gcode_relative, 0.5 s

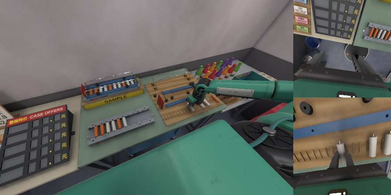R 385 -486 880, 0 0 -100, -2 -100 0, 20. L 352 412 1173, 0 0 -100, 0 -100 0, 110. Base. Head -22 50. Camera 124 -30 1476, 60 -24 -77, -37 -93 0

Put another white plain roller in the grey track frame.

T1 G91 G1 X14.4 Y90.2 Z51.9 A0.0 B0.0 C0.0 S12.3
T2 G91 G1 X0.3 Y0.1 Z-0.1
